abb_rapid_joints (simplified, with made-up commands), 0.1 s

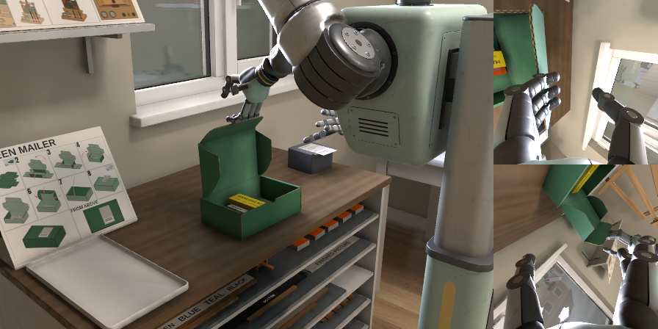R joints 45 93 -93 114 20 37 6, 447 -296 973, 53 83 -18, -63 53 57, 126, tips 0 -75 145, 23 96 135, 0 74 147, -23 102 129. L joints 133 -7 -120 120 -67 -24 33, 547 -34 1089, 80 -4 -61, 60 -4 80, 51, tips 0 36 145, 23 -33 146, 0 -33 146, -23 -32 146. Torso joints 749. Base. Camera -335 924 1382, 62 -71 -34, -76 -65 -1
T_ROB_R: MoveAbsJ [44.6,93.5,-93.5,114.4,20.5,36.9,6.4], v10, fine, tool0;
T_ROB_R: g_MoveTo 126.1;
T_ROB_R: Set_thumb [0.0,-75.4,145.0];
T_ROB_R: Set_index [23.0,95.6,135.1];
T_ROB_R: Set_middle [0.0,73.9,146.8];
T_ROB_R: Set_ring [-23.0,102.3,129.4];
T_ROB_L: MoveAbsJ [133.0,-6.7,-120.4,120.5,-67.1,-24.2,32.7], v10, fine, tool0;
T_ROB_L: g_MoveTo 51.0;
T_ROB_L: Set_thumb [0.0,35.8,144.9];
T_ROB_L: Set_index [23.0,-33.4,146.4];
T_ROB_L: Set_middle [0.0,-32.8,146.0];
T_ROB_L: Set_ring [-23.0,-32.4,146.2];
Set_torso [748.6];
Set_base [0.0,0.0,0.0];

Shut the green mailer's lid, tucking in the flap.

T_ROB_R: MoveAbsJ [44.7,93.4,-93.5,114.3,20.4,36.9,6.4], v10, fine, tool0;
T_ROB_R: Set_thumb [0.0,-74.9,144.9];
T_ROB_R: Set_index [23.0,100.2,131.1];
T_ROB_R: Set_middle [0.0,73.1,146.9];
T_ROB_R: Set_ring [-23.0,102.9,129.5];
T_ROB_L: MoveAbsJ [131.1,-7.9,-122.0,119.5,-66.9,-26.2,33.2], v80, fine, tool0;
T_ROB_L: g_MoveTo 52.6;
T_ROB_L: Set_thumb [0.0,36.1,144.9];
T_ROB_L: Set_index [23.0,-35.0,146.3];
T_ROB_L: Set_middle [0.0,-33.9,145.9];
T_ROB_L: Set_ring [-23.0,-34.5,146.7];
Set_base [-0.1,-0.1,0.0];
